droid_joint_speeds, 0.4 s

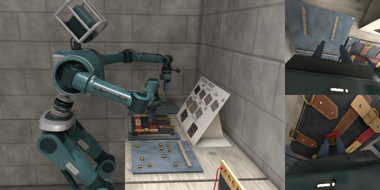R joints 70 14 -81 92 -109 94 116, 430 -1 30, 0 0 -100, -64 -77 0, 25. L joints 94 44 -94 77 93 -89 33, 548 279 129, 0 -1 -100, 0 -100 1, 48. Torso joints 321. Base. Camera 289 -1296 539, 6 96 -27, 100 -6 2

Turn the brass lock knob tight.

[-0.06, -0.02, 0.08, 0.00, -0.07, 0.07, 0.87, 1.00, 0.00, 0.00, 0.00, 0.00, 0.00, 0.00, 0.00, 0.56, 0.000, 0.000, 0.000, 0.000]
